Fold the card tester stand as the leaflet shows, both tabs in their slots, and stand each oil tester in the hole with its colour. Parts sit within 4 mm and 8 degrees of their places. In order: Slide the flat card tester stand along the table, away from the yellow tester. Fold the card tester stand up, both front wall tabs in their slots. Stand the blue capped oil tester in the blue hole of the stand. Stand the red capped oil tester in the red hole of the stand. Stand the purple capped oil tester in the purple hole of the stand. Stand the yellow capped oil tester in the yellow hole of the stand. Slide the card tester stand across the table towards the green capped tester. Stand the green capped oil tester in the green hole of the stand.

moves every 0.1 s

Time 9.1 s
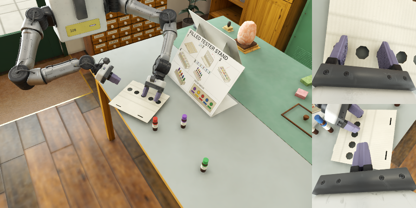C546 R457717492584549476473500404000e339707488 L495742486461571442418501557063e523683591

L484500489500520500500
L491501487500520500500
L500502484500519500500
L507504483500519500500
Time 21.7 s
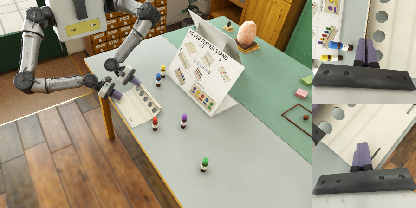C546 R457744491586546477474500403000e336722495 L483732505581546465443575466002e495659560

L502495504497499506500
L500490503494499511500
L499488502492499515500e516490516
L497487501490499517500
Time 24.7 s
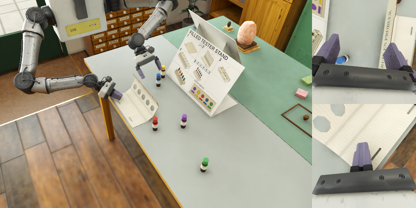C546 R458744491586546477474500403000e336722495 L500711501545570444415514449094e521653592

R496514502 L499509502499500502500
L498516502498500504500
R496514502 L495518500498500504500
L490515496498500504500
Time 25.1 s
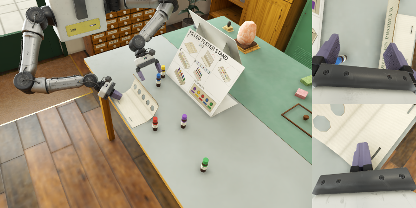C546 R457744491586546477474500403000e336722495 L499716501542570443415510448094e522657592

L481507490498500503500
L473499486498500503500e488498480
L470500485497501505500
L471505485496501507500
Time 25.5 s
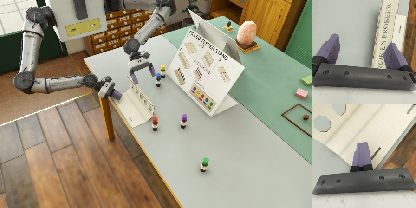C546 R457744491586546477474500403000e336722495 L490717495538570440414503449094e518658585

L473512487496500508500
R497513502 L474516488495500509500
R496507501 L476519489495500509500e494517488
R494501500 L478521490495501509500e494518489
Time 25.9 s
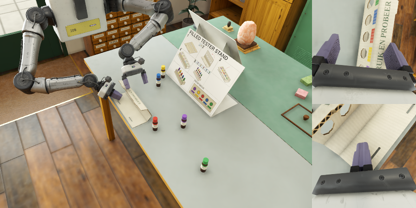C546 R457744491585547477474500403000e336722495 L479723489530570435415488448094e515665579

R484496493 L481522491495501510500e496522492
R474493486 L484525492494501510500e497525494
R470493482 L487526492494500509500
R474498484500500500500 L490526494495500509474
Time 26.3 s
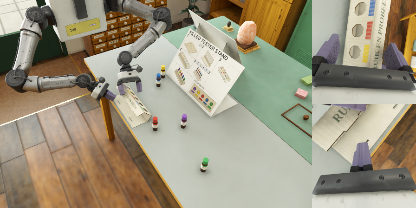C546 R448742486584549477473500404000e327717493 L472732485519567429418472451094e514675577

R485500492 L495518497497500506500
R496502498
L501505501
R501501501 L501503501
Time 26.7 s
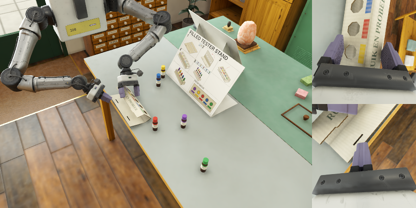C546 R444742484584548477474500404000e323715493 L471736484515567427419466452073e514679577

R508501506 L504502503
R517502511 L508500506
R518504511 L512501508
R512505508 L512502508
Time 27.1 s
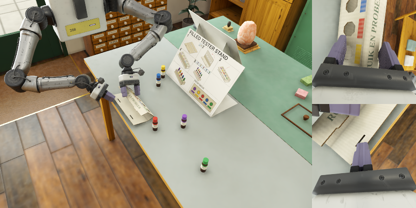C546 R448742486584549477473500404000e328717493 L472736485515567427420465452068e515679579

R505505504 L507504505
hold
hold
hold
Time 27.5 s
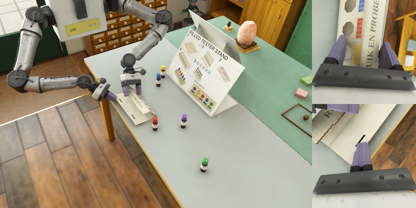C546 R450744487584548477473500404000e330718494 L474736486515567427420465451068e516679581

R501503502 L499505500502500494500e495497493
R501505502 L495508497504500490500e487494482
R501505502 L489508494506500487500
R501504502 L485506492508500485500
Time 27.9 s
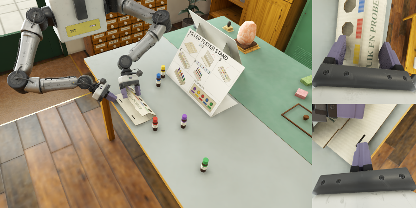C546 R450745487584548476473500404000e330720494 L473738485524569431417478449069e512677575

R501506502 L483505491509501485500
R501507502 L487508492509501486500
L493510496505500492500
L498512499
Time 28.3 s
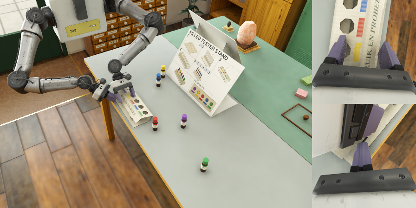C546 R450745487585548477474500404000e330720494 L467740482537570439414500448068e502675564

L501512501
L502511502500501502492
L502508502499501504500
L501506502498500504500e505502505
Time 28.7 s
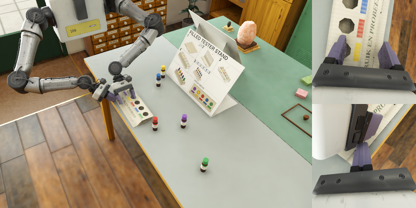C546 R450745487585548477474500404000e330720494 L467743482536570439414499448068e503677565

L502505502498500503500
L502505502
L502505503
hold
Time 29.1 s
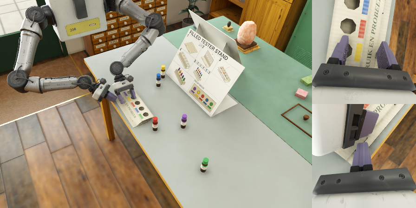C546 R450745487585548477474500404000e330719494 L468743483535570438414496448060e504677566

L500504502500500500500
L499504501
L497503500
L496503499
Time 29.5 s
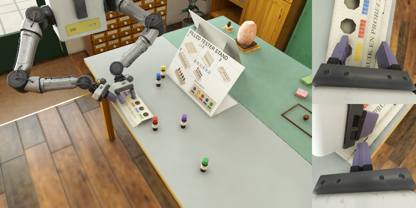C546 R450745487585548477474500404000e330719494 L468743483536570438415497448061e503677566

L497503500501501501500
L499504501
L501504502500500500500
L502504503
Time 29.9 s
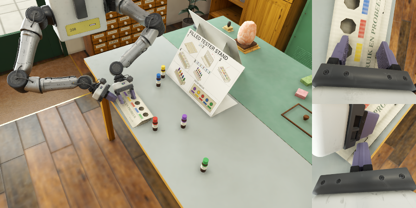C546 R450745487585548477474499404000e330719494 L468743483536570438414498448060e503677565

L500505502501500500500
R500506501 L498506501501500499505
R497500499 L496508499502500498500
R493494498 L494510498502500498500
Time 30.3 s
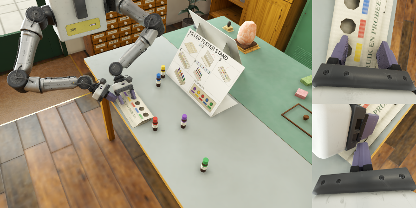C546 R450745487584548477474500404000e329718494 L468744482538570440414502448062e502677564

R485490497 L495511499502500498500
R476488496 L497512500
R468481497e468488499 L501512502
R459480497 L501511503501501500514
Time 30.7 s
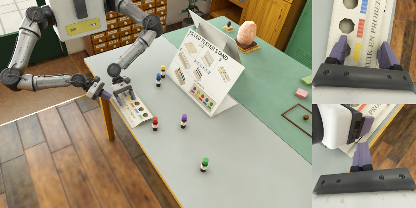C546 R444740486584548477474500404000e321714493 L467744482539570441415504448065e500678563

R453477497
R450473496 L499509502500500501500
R448472496 L498503501500500502500e500498500
R449472497 L497497501500501502500
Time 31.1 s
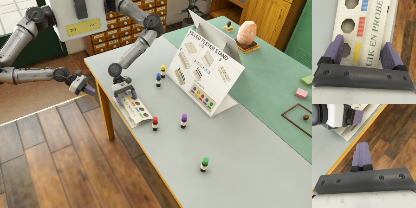C546 R421728484584548477473500404000e300702495 L468744482539570441415503448078e501677564

R456476497 L498491500499501502500
R467481497 L500489501
R482488498 L502492501499500501500
R494496500
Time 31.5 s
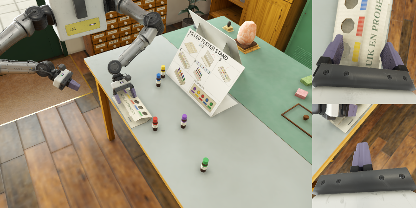C546 R406719483584548477473500404000e286691500 L467741482537571440414501449080e502675564

hold
L501500500
hold
hold
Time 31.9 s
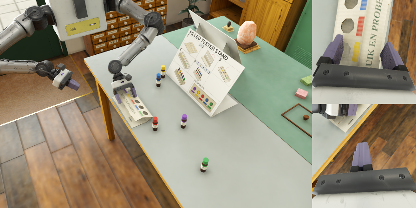C546 R406719483584548477474500404000e286691500 L467740483537571440414500449080e502675565

hold
hold
R513506499 L501500499499500500488
R527513497 L501499498
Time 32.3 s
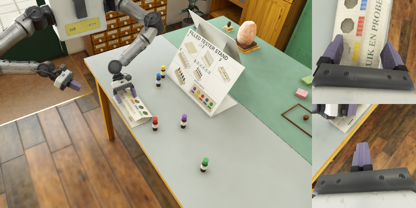C546 R410721483584549477474500404000e288692499 L467740482536571439414500448080e502675565

R541518496 L504498500
R548521495 L506498502
R551523496 L508499505500501500500
R549525497 L509499506
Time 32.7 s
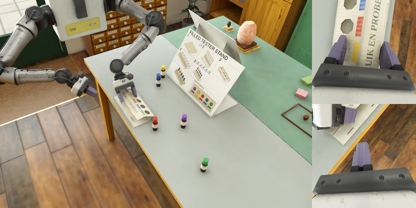C546 R430730480584548477474500403000e307702493 L470739484536571439414500449068e504674566

R540526501
R529525505 L502501501
R518522506
R513518507
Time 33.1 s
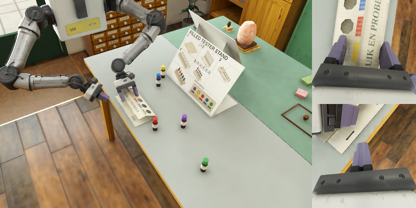C546 R442740482584549477474500404000e321711492 L471739484536571439414500449068e505674567

R518511511
R523507514
R519505512
R510506507
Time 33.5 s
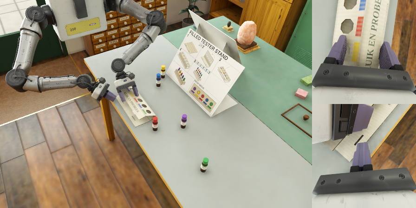C546 R450743487584548477474500404000e329717493 L471739484536571439414500449068e505674567

R504506503
R501505501
R500504501 L496500498
R500504500 L492500495
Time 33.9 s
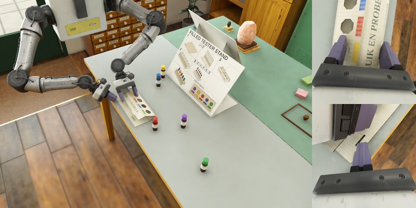C546 R451745488584548477474500404000e330718494 L471739484536571439414500449068e505674567

R500506500 L490501494
R500507500 L491501495
L494505497
L497509499
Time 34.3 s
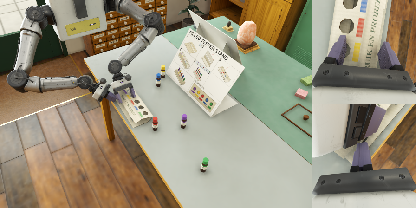C546 R451745488585548477474500404000e330718494 L467740482536570439414500449068e502675565

L499510501499500501500
L500509501499500502492
L501507502498500504500e504503504
Re501505503 L501505502498500504500
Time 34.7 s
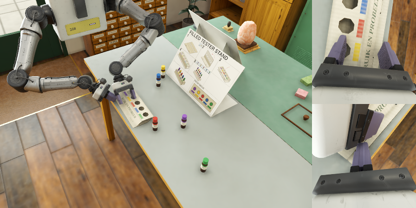C546 R451745488585548477474500404000e330718494 L468742482535570438414498449068e503677565

L500504501499500503500
hold
hold
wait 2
L498503501
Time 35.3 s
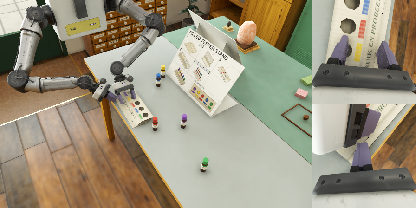C546 R451745488585548477474500403000e330719495 L468743482534570438414497449061e503677566

L499504501
L501504502
hold
L500503502500500500500
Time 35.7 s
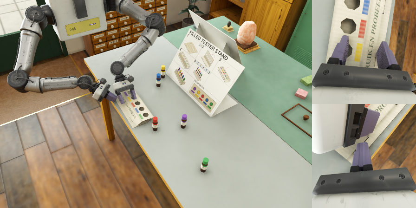C546 R451745488585548477474500403000e330719495 L469743482534570437414496449060e504677566

L498503500
L496503499
L495503499
L496503500500500501500
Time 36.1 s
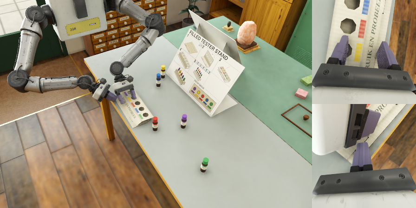C546 R451745488585548477474500403000e330719495 L468743482535570438414498449061e503677566

L498503501
L500503502500500501500
L501504502500500500500
L499505501501500499500
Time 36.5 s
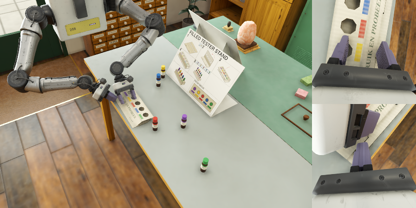C546 R451745488585548477474500403000e330719495 L469743482536570438414499449060e503677566

R499506500 L497506500501500499505
R497500498 L494507499501500498500
R492494496 L493509498501500498500
R484490496 L493510498501500499500
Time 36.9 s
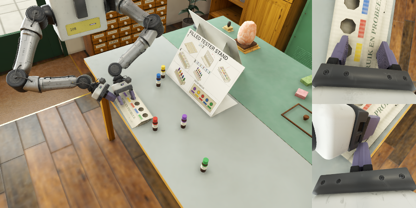C546 R450744487584548477474500404000e329718494 L468744482538570439414503449061e501678564

R476488497 L497512500502500499500
R469483498 L500513503
R460481498 L501513503501500500518
R453477497 L501512503
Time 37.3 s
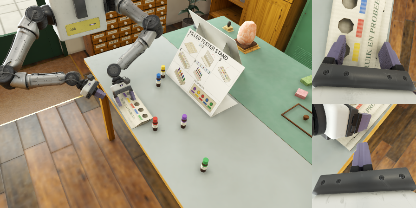C546 R437737485584548477473500404000e316711493 L467744481538570439414503449070e500678563

R450473498 L503507504501500501500e501501501
R452471498 L505502505e503496502
R454472498 L504496505500499502500e504494503
R458476498 L502490503499499502500
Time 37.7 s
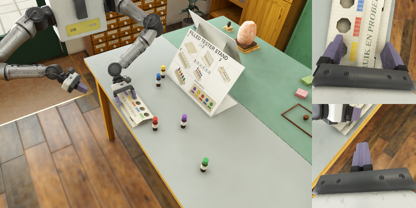C546 R414723484584548477473500404000e295698496 L467743482538570440414502449080e501677564

R466479497 L501487501499500502500
R481490498 L500493500
hold
hold
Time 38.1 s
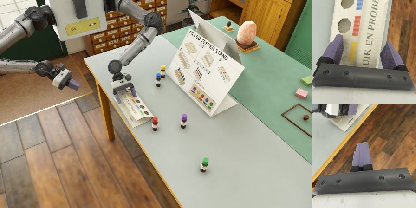C546 R407719483584548477474500404000e286691500 L467740482536571439414500449080e502675565

hold
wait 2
L501501499
R500500500 L502500498
hold
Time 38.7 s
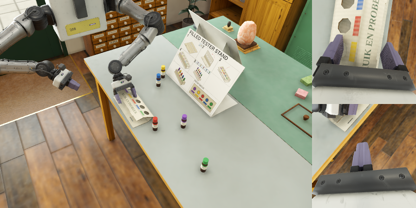C546 R407719483584549477474500404000e286691500 L468740482536571439414500449080e502675565

L501501499499500500500
hold
L500501500
R503502500 L500501500500500500488
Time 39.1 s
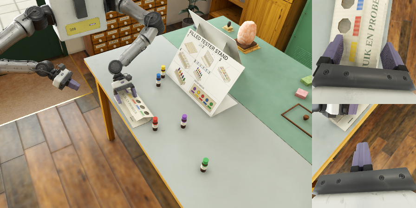C546 R407719483584549477474500404000e286691500 L468740482536570439414500449080e502675565

R514507498 L499501501
R527512497 L500501502
R540518496 L502500503
R548522496 L505500504
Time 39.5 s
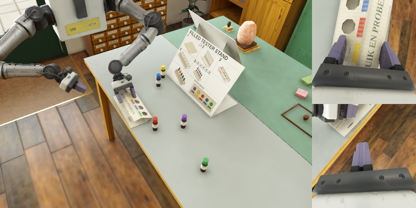C546 R417724482584548477474500404000e297697495 L468740482536571439414500449068e503675565

R551524496 L508499505
R549524497 L509499506
R539525501 L506499504
R528525506e528526503
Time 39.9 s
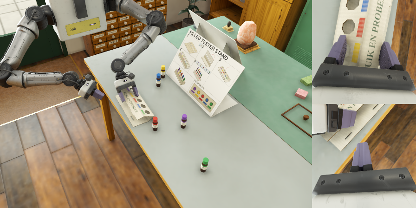C546 R437734481584548477474500403000e316707491 L471739484536571439414500449068e505674567

R517522507 L499501500
R513518508
R518511511
R523506513
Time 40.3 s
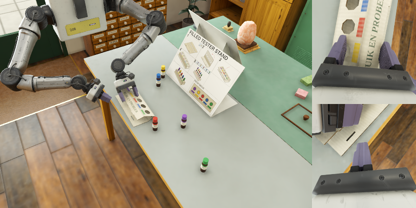C546 R445742484584549477474500404000e324715493 L471740484536571439414500449068e505674567

R519505511
R510506506
R503506503
R501505501 L499501499
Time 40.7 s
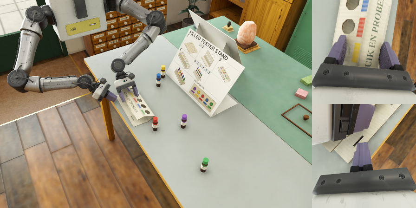C546 R451744487584549477473500404000e330718494 L471740484536571439414500449068e505674567

R501504501 L495500497
R500505500 L491500495
R500506500 L491500494
R500507500 L493502495
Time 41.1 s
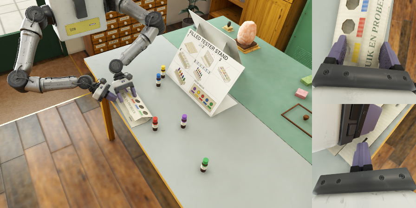C546 R451745488585548477474500404000e330719494 L468739482537571439414500449068e503675565

L495506497e495500495
L497509499500500501500e496502497
L499509501499500502500
L501508501499500503492
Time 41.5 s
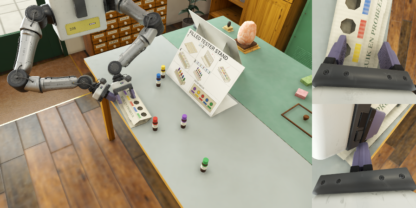C546 R451745488585548477474500404000e330718495 L467742482536570439414499449068e502675564

L501508502499500503500
L501504502498500504500
L500503501
hold
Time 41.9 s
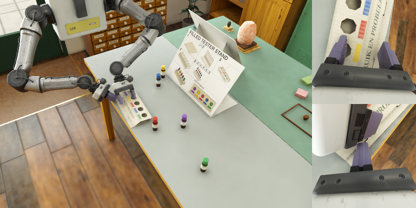C546 R451745488585548477474500404000e330718495 L468743482534570438414496449062e503677566

hold
hold
hold
L499503501
L500504502
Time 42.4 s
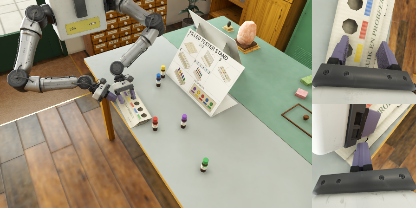C546 R451745488585548477474500403000e330718495 L468743482534570438414496449060e503677566

L501504503
L502504503500500500500
L500504502
L498503501
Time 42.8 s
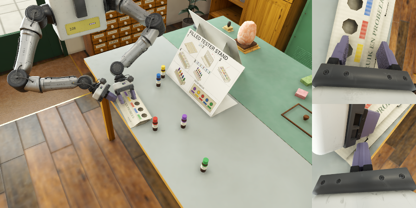C546 R451745488585548477474500403000e330718495 L468743482534570437414496449060e504677566

L497503500
L496503499501500500500
L497503500
L499503501
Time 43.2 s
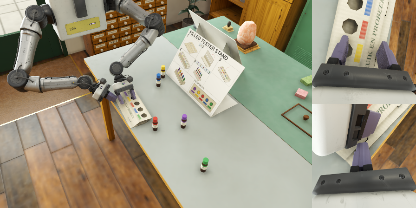C546 R451745488585548477474500403000e330718495 L468743482535570438414498449060e503677565

L500503502
L501504503
L500505502501500499500
R500506500 L497506500502500498505
